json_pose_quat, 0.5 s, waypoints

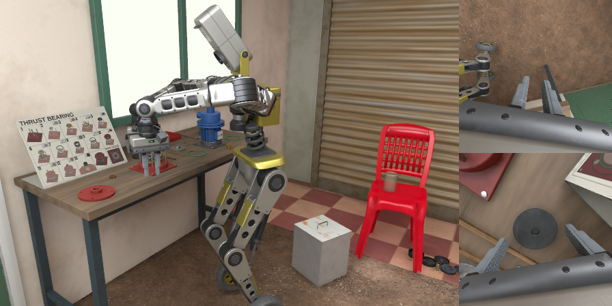R 414 -396 37, 0 0 -100, 99 -16 0, 104. L 500 330 182, 0 0 -100, 100 1 0, 24. Base. Camera 709 1414 591, -38 -87 -31, -92 40 0
{"right": {"position": [0.414, -0.396, 0.037], "rotation": [0.000, 0.760, 0.649, 0.002], "gripper": 0.104}, "left": {"position": [0.500, 0.330, 0.182], "rotation": [0.002, -0.704, -0.710, 0.001], "gripper": 0.024}, "base": [0.000, 0.000, 0.000]}

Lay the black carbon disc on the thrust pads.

{"right": {"position": [0.413, -0.395, 0.014], "rotation": [0.001, 0.760, 0.650, 0.002]}}
